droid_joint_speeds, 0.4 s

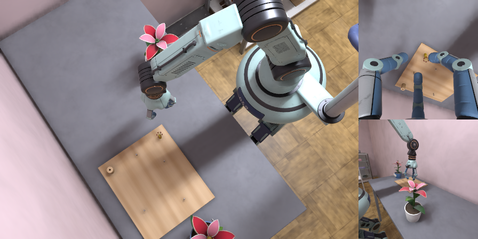R joints 23 14 117 4 42 -114, 368 -164 976, 0 -1 -100, 3 100 -1, 42, tips 0 -29 147, 25 15 146, -25 14 147. Torso joints 277. Base. Camera 550 203 2160, -17 -23 -96, -79 61 0

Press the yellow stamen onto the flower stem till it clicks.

[-0.31, 0.39, -0.06, -0.03, -0.35, 0.32, 0.70, 0.000, 0.000, 0.000, 0.000, 0.000, 0.000, 0.000, 0.000, 0.000, 0.000, 0.000, 0.000, 0.000]
